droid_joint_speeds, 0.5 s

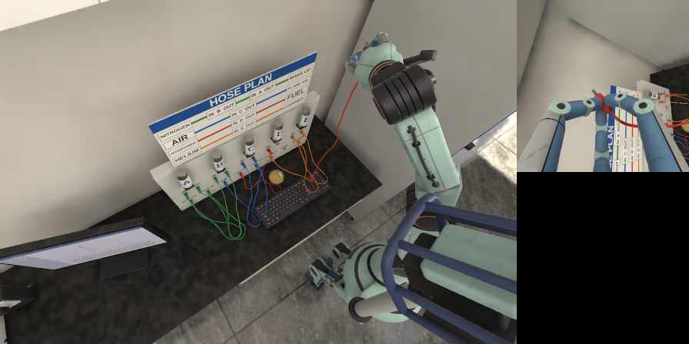R joints -38 9 29 -70 93 -131, 462 19 843, 71 -60 -36, -20 32 -92, 8, tips 0 -10 142, 12 4 144, -12 4 144. Torso joints 268. Base. Camera 168 530 1216, 38 -26 -89, -54 -84 1

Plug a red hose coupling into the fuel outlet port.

[0.00, 0.00, 0.00, 0.00, 0.00, 0.00, 1.00, 0.000, 0.000, 0.000, 0.000, 0.000, 0.000, 0.000, 0.000, 0.000, 0.000, 0.000, 0.000, 0.000]
